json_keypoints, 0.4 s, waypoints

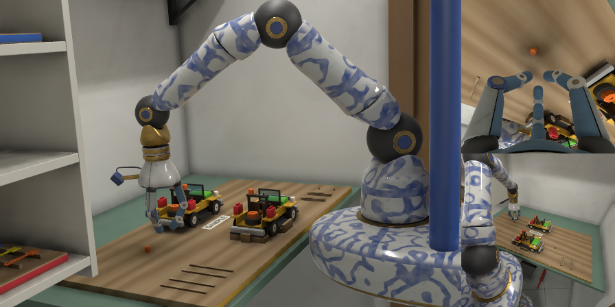R 527 186 71, -1 0 -100, 13 -99 0, 22, tips 0 -19 146, 16 9 147, -17 10 147. Base. Camera -203 1212 471, 46 -86 -20, -89 -46 -6
{"arm": {"points": [528.4, 186.8, 191.4, 524.2, 207.3, 71.3, 529.8, 165.5, 71.4], "thumb": [0.0, -19.2, 146.2], "index": [16.3, 9.1, 146.7], "middle": [-16.8, 9.9, 146.8]}, "base": [0.0, 0.0, 0.000]}

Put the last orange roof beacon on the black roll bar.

{"arm": {"points": [553.0, 215.7, 174.8, 549.7, 236.5, 54.9, 556.6, 195.2, 54.8], "thumb": [0.0, -19.0, 146.2], "index": [16.3, 9.0, 146.8], "middle": [-16.5, 9.7, 146.6]}, "base": [0.1, 0.1, 0.000]}
